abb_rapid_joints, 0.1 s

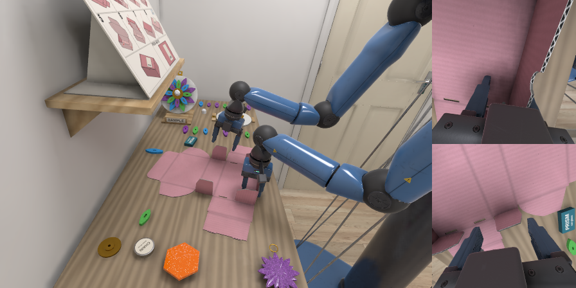R joints -5 15 91 -1 -97 -74, 555 -174 92, 16 0 -99, 97 -19 16, 79. L joints -34 8 87 -1 -93 -59, 421 -11 14, 3 0 -100, -100 5 -3, 46. Torso joints 717. Base. Camera 466 616 576, 13 -84 -53, -98 -20 7
T_ROB_R: MoveAbsJ [-5.3,15.0,90.6,-0.7,-96.7,-73.9], vmax, fine, tool0;
T_ROB_R: g_MoveTo 79.5;
T_ROB_L: MoveAbsJ [-33.8,7.8,86.8,-0.8,-93.0,-59.0], vmax, fine, tool0;
T_ROB_L: g_MoveTo 46.4;
Set_torso [716.7];
Set_base [0.0,0.0,0.0];

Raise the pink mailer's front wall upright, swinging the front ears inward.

T_ROB_R: MoveAbsJ [-4.6,17.1,84.4,-1.1,-91.9,-82.2], vmax, fine, tool0;
T_ROB_L: MoveAbsJ [-33.1,9.0,82.4,0.3,-92.1,-59.6], vmax, fine, tool0;
T_ROB_L: g_MoveTo 46.5;
Set_torso [715.4];
Set_base [-0.1,0.1,0.0];
